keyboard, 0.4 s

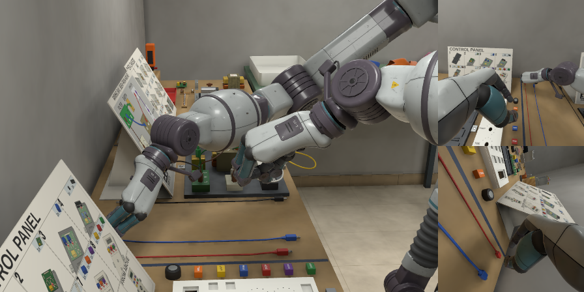R -234 521 930, -71 70 -4, 4 -1 -100, 11, tips 22 36 153, 23 80 155, 8 54 93. L 66 364 850, -21 85 48, 93 1 38, 12, tips 21 -35 153, 23 -80 155, 9 -55 93. Base. Camera 582, 0 34 94, 100 0 0

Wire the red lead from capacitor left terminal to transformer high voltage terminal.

R> a17 f29 s3 e1
